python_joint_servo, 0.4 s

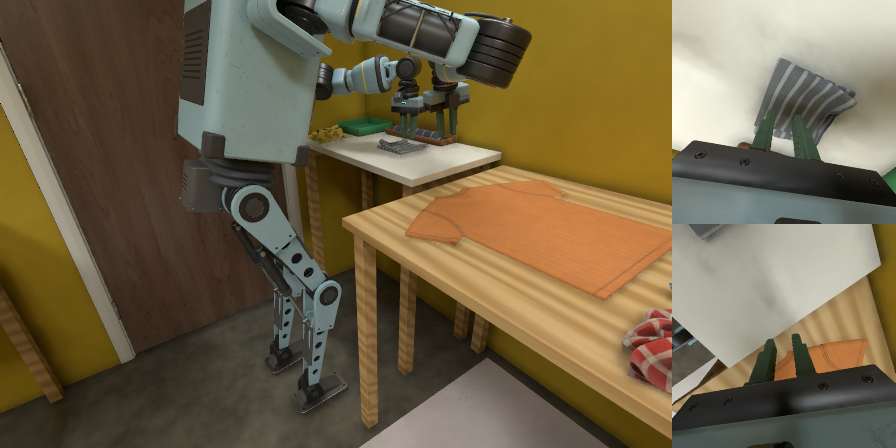R joints 76 51 -72 116 61 -87 -8, 447 -233 902, 18 1 -98, 92 -35 17, 23. L joints 71 0 -62 72 45 -99 -112, 500 -21 856, 3 0 -100, -17 99 -1, 25. Torso joints 476. Base. Camera -351 -909 1127, 46 77 -44, 84 -54 -6
right.servo_j([1.322, 0.886, -1.251, 2.029, 1.063, -1.524, -0.132])
right.gripper.move(0.023)
left.servo_j([1.240, 0.007, -1.084, 1.250, 0.794, -1.723, -1.962])
left.gripper.move(0.025)
torso.move(0.476)
base.move(0.000, 0.000, 0.000)

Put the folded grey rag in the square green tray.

left.servo_j([1.270, -0.075, -1.127, 1.113, 0.823, -1.677, -2.141])
